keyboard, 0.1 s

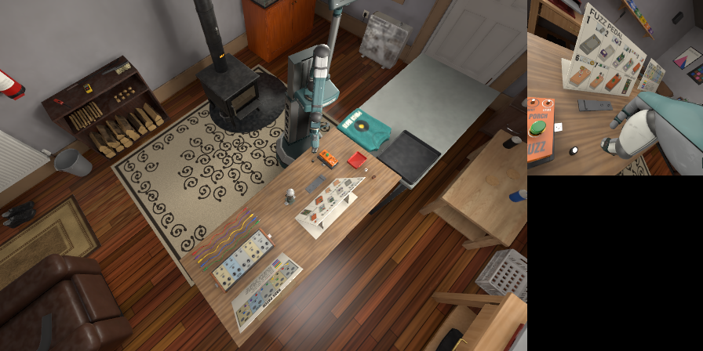R 244 1386 825, 0 100 -5, -11 -5 -99, 11, tips 16 28 124, 16 64 125, 6 43 73. Base. Camera 1551, -7 90 42, 100 7 0

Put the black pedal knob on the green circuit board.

> f23 z4
